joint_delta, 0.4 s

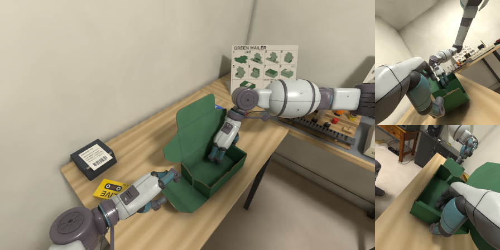R joints 61 50 -56 100 84 -67 -48, 622 -189 25, 0 -9 -100, 9 99 -9, 51, tips 21 18 153, 30 89 154, 6 91 154. L joints 62 47 -60 85 148 -62 -97, 639 101 107, -5 -72 -70, 7 69 -72, 35, tips 22 -20 140, 23 -96 142, 8 -54 93. Torso joints 513. Base. Camera 398 292 615, 51 -57 -64, -74 -67 0

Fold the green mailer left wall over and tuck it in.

R500497494497489500502485t500510499i500501501m500500500 L446460592510483486530499t501500500i499500500m500500500 B500500500
